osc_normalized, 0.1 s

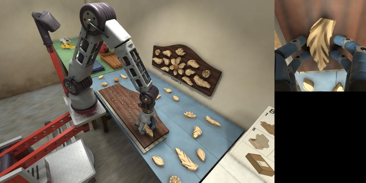R 532 -397 38, 0 2 -100, 100 -7 0, 55, tips 19 -36 147, 18 35 147, -18 32 146, -18 -32 147. Base. Camera 203 -753 669, 47 64 -60, 81 -58 1

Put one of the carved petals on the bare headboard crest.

[0.000, 0.000, 0.003, 0.000, 0.000, 0.000, 0.15, 0.000, 0.000, 0.000, 0.000, 0.000, 0.000, 0.000, 0.000, 0.000, 0.000, 0.000, 0.000, 0.000, 0.000, 0.000]
